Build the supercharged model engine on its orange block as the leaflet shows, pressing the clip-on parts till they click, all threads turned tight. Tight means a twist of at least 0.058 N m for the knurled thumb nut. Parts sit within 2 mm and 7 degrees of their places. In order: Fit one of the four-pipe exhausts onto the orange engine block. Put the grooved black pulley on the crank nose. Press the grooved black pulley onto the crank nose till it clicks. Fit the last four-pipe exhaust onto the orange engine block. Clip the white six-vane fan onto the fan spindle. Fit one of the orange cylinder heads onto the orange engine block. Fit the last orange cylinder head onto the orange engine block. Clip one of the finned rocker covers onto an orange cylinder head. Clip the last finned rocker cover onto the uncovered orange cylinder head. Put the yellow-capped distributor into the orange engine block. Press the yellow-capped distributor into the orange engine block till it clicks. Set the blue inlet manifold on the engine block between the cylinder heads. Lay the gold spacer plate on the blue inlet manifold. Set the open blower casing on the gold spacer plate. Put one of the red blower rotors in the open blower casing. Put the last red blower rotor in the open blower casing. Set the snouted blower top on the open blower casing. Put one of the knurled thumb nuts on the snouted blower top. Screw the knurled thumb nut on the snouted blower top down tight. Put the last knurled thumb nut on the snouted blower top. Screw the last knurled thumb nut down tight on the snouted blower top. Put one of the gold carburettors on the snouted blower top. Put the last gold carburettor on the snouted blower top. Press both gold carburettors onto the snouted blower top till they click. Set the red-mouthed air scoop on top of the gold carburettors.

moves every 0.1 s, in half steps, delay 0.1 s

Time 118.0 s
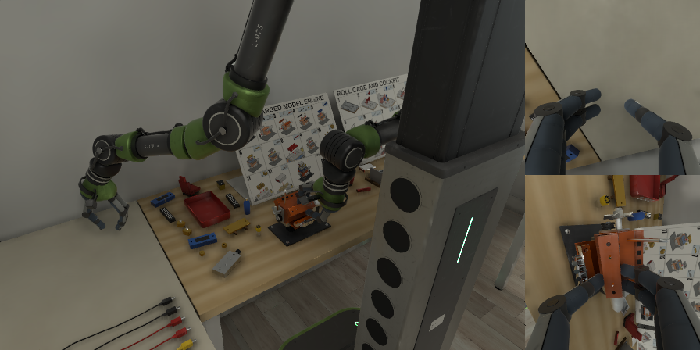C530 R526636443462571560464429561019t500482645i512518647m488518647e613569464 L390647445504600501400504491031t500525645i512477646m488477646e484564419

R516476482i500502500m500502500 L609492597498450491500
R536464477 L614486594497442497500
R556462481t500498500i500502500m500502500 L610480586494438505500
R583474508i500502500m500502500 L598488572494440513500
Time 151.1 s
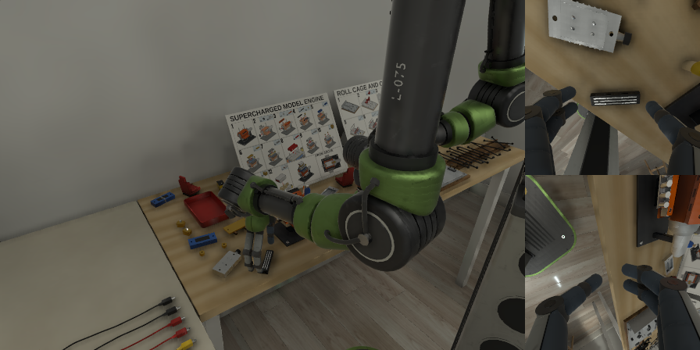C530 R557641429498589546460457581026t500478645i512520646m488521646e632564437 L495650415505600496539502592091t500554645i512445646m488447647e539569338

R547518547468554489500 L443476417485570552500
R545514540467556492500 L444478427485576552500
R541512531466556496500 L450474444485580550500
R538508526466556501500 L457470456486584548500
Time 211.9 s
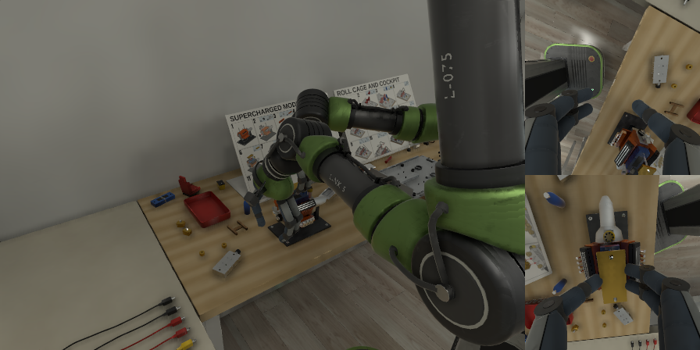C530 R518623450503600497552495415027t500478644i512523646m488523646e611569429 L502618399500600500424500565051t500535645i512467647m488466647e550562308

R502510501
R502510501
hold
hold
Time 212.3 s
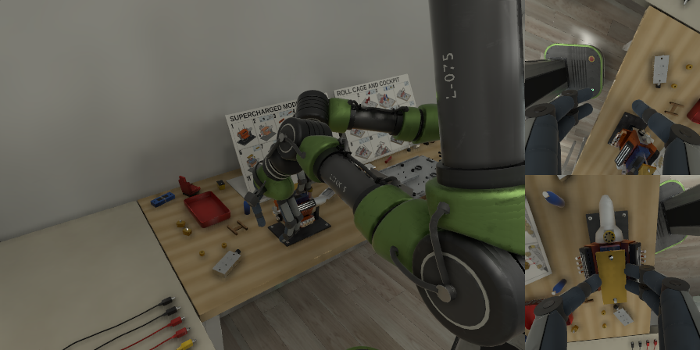C530 R518624450503600497552496415027t500478644i512523646m488522646e611569429 L502618399500600500424500565051t500535645i512467647m488466647e550561308

R502508501
hold
hold
R504506501
R506504502
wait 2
R502504501
R497504497
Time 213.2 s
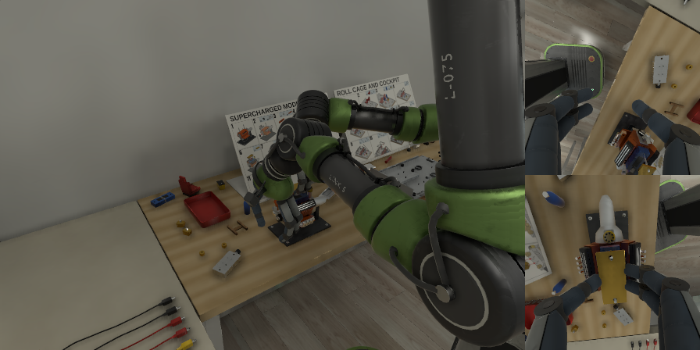C530 R518624450503600497552496415027t500478644i512522646m488522646e611569429 L502618399500600500424500565051t500535645i512467647m488466647e550562308

hold
hold
R502500501
R507500504
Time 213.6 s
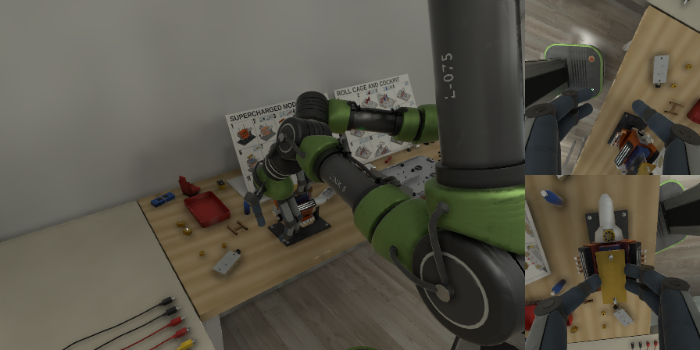C530 R517625449503600496552495415027t500478645i512522646m488522646e611569429 L502618399500600500424500565051t500535645i512467647m488466647e550562308

R505502504
R504502501
R502502501
hold
hold
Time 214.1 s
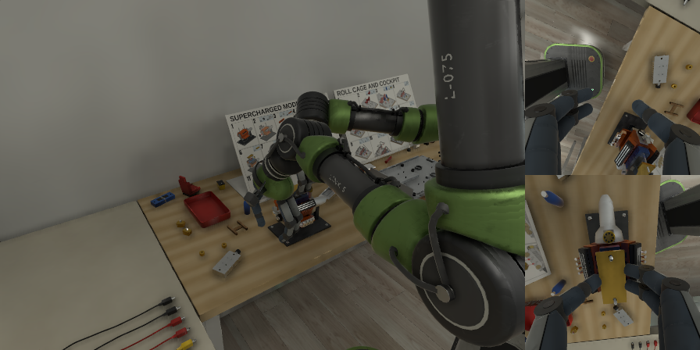C530 R518625450503600497552496415027t500478645i512522646m488522646e611569429 L502618399500600500424500565051t500535645i512467647m488466647e550562308

hold
R502512501
R502522501
R502530501
R502528501
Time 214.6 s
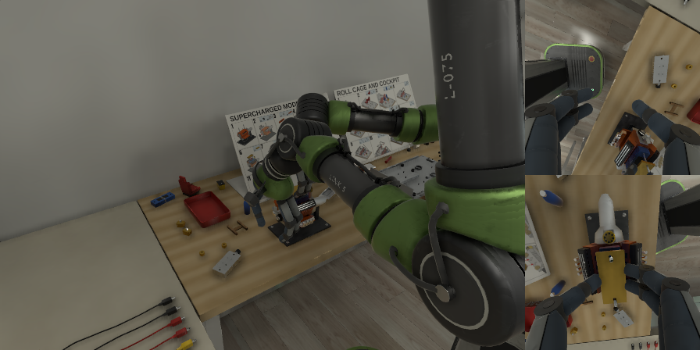C530 R518626450503600496552495415027t500478645i512522646m488522646e611569429 L502618399500600500424500565051t500535645i512467647m488466647e550562308

R502520501
hold
hold
hold
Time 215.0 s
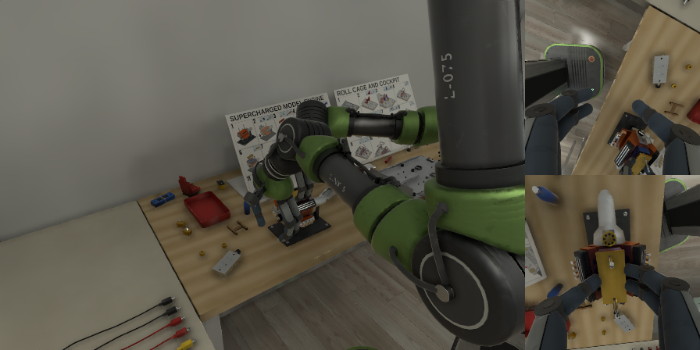C530 R518630450503600496552495415027t500478645i512522646m488522646e611569429 L502618399500600500424500565051t500535645i512467647m488466647e550562308

hold
Rt500514496i500487496m500486496
Rt500501500i500499500m500499500
Rt500499500i500501500m500501500
Rt500498500i500503500m500502500
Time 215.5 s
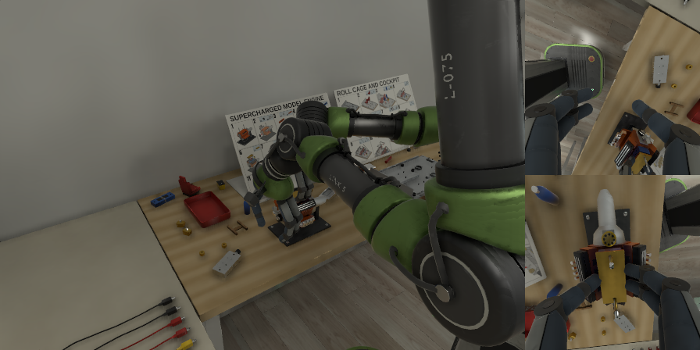C530 R518630450503600497552495415030t500476645i512524646m488523646e611569429 L502618399500600500424500565051t500535645i512467647m488466647e550562308

Rt500497500i500503500m500503500
Rt500492500i500508500m500508500
Rt500489500m500508500
Rt500488500
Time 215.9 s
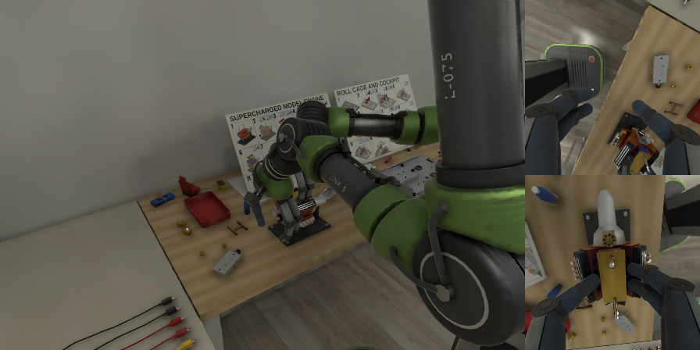C530 R518630450503600497552495415038t500474645i512529647m488529646e611569429 L502618399500600500424500565051t500535645i512467647m488466647e550562308

Rt500488501
Rt500488501
hold
Rt500490501
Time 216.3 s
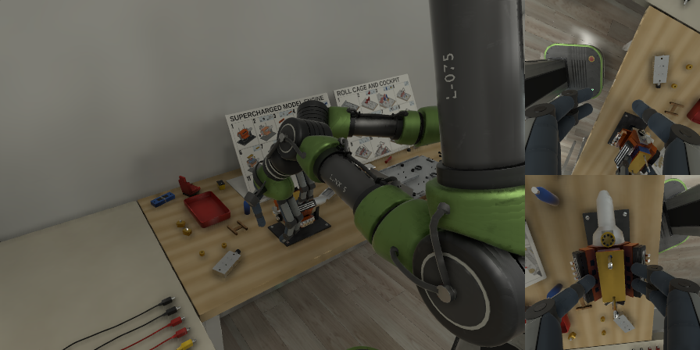C530 R518630449503600497552496415047t500468644i512533646m488532646e611569429 L502618399500600500424500565051t500535645i512467647m488466647e550562308

hold
Rt500489502
R498492501
R498474501t500488502m500502500
R495446503498504501500m500501500
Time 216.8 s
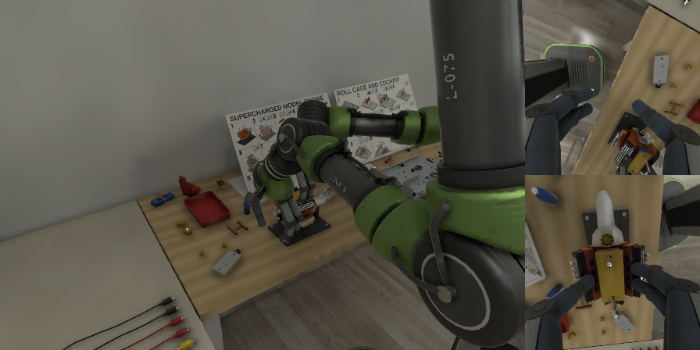C530 R518629449503600497552496415049t500466645i512533646m488533646e611569429 L502618399500600500424500565051t500535645i512467647m488466647e550562308

R493414502494510505500
R484406499487524515500t500502500
R472424496479542527500t500507499
R461450497470558537500t500508499
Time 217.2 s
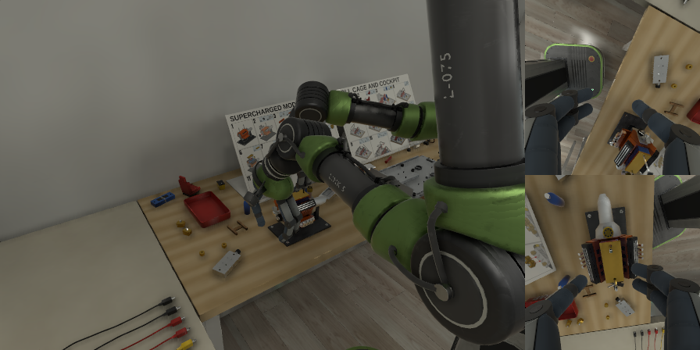C530 R516618450498600493546495412057t500459646i512533646m488534646e611569429 L502618399500600500424500565051t500535645i512467647m488466647e550562308

R454472501465568542500
R450482508462574545500
R449488516462576545500
R449488525462578545500t500501500
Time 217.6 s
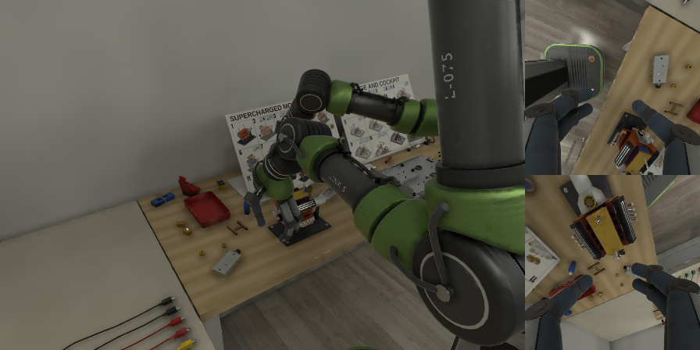C530 R508613449472594481515484402051t500465645i512533646m488534646e611569429 L502618399500600500424500565051t500535645i512467647m488466647e550562308

R453486532464578544500
R455484539462578543500
R461482547462578543500
R465480554462578543500
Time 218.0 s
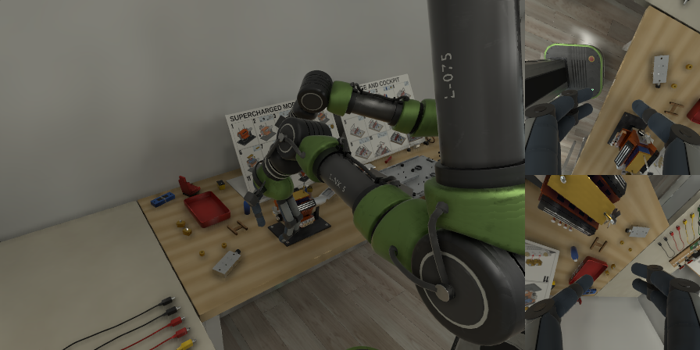C530 R499610455440578482478461410050t500466645i512533646m488534646e612569428 L502618399500600500424500565051t500535645i512467647m488466647e550562308

R472480561462580543500
R478480567463580541500
R486480571463580541500
R494480577463580541500
